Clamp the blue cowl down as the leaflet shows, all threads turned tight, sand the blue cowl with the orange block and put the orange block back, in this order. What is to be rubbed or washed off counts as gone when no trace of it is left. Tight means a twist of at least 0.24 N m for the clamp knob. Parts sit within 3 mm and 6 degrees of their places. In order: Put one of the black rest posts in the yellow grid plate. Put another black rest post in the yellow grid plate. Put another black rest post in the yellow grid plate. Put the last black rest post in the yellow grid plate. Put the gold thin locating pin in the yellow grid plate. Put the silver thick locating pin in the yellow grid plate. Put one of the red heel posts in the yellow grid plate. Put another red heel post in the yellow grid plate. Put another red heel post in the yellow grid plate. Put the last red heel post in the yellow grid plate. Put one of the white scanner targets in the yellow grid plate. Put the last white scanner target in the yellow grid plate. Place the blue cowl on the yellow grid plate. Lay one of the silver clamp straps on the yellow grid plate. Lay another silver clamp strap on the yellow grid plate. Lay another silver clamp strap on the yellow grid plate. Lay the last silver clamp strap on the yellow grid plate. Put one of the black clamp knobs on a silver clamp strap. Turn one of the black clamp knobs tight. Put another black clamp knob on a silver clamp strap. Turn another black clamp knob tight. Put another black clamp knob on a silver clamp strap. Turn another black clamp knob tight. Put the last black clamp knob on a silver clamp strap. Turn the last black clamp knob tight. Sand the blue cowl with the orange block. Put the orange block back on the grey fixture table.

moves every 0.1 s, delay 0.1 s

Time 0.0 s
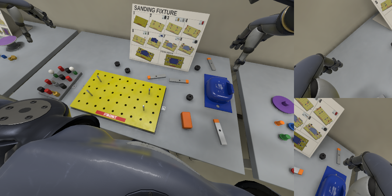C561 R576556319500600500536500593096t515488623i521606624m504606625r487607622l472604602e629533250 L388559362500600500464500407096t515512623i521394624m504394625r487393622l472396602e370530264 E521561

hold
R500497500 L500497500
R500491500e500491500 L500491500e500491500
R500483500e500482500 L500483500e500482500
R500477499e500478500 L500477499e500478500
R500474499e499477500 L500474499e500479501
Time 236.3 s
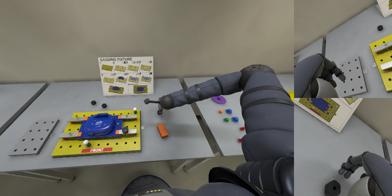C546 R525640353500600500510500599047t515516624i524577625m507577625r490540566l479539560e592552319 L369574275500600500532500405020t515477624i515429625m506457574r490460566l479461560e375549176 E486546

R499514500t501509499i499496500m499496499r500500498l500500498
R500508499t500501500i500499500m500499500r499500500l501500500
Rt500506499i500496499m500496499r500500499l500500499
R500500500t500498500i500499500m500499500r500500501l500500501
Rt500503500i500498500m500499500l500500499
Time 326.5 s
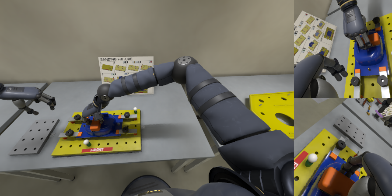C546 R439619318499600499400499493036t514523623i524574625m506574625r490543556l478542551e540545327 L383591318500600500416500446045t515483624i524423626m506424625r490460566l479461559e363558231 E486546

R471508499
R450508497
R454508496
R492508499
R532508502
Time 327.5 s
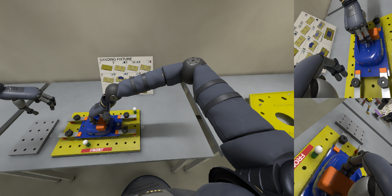C546 R435619318499600499400499493036t516523624i524574625m506574625r490543556l478542551e535550326 L383591318500600500416500446045t515483624i524423626m506424625r490460566l479461559e362558231 E486546

R454508496
R492508499
R532508502
R552508505
R549508505
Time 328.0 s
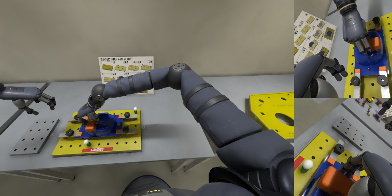C546 R436619318499600499400499493036t516523623i524574625m506574625r490543556l478542551e538551326 L383591318500600500416500446045t515483624i524423626m506424625r490460566l479461559e364558231 E486546

R512508502
R471508498
R450508496
R454508497
R493509500
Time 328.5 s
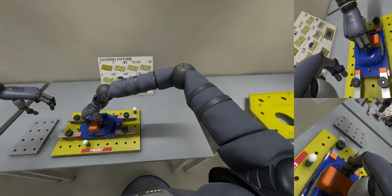C546 R426619317500600499400500493036t516523624i524574625m506573624r490543556l478542551e528554324 L383591318500600500416500446045t515483624i524423626m506424625r490460566l479461559e364558231 E486546

R533508503
R553508505
R549508504
R511508501
R470508499
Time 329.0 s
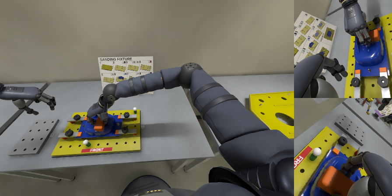C546 R440619318498600499400498493036t516523624i524574625m506573624r490543556l478542551e541553327 L383591318500600500416500446045t515483624i524423626m506424625r490460566l479461559e362558231 E486546

R450509497
R454509497
R492509499
R532508502
R552508505
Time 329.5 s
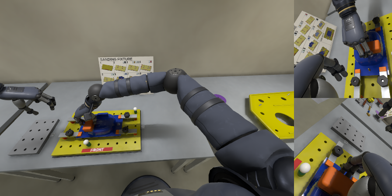C546 R431619317499600499400499493036t516523623i524574625m506574625r490543556l478542551e534556326 L384592318501600500416500446045t515483624i524423626m506424625r490460566l479461559e364558231 E486546

R552508505
R533508503
hold
R502508500
hold
